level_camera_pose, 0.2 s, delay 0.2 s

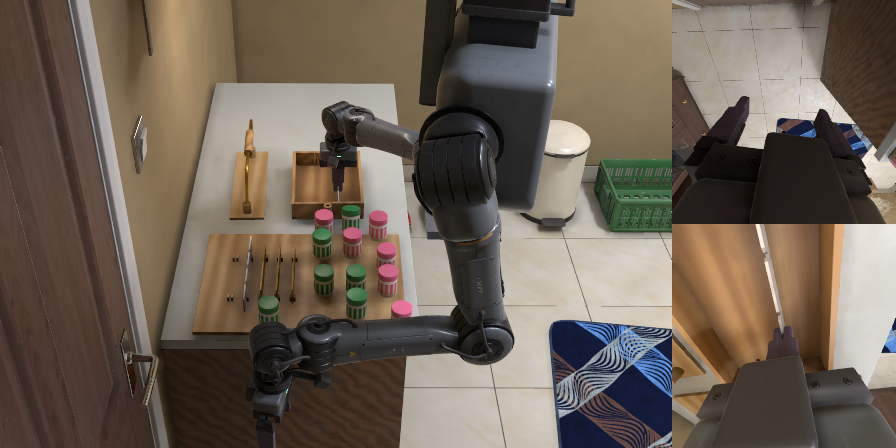R 13 1356 1891, 0 100 0, 100 0 2, 2. L -103 1281 1028, 0 100 0, 21 0 98, 94. Base. Camera 2253, 0 62 79, 100 -1 0
R503839723500600500600500502002 L474820507500600500521500598094 B500500500

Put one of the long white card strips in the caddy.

R503839723500600500600500502017
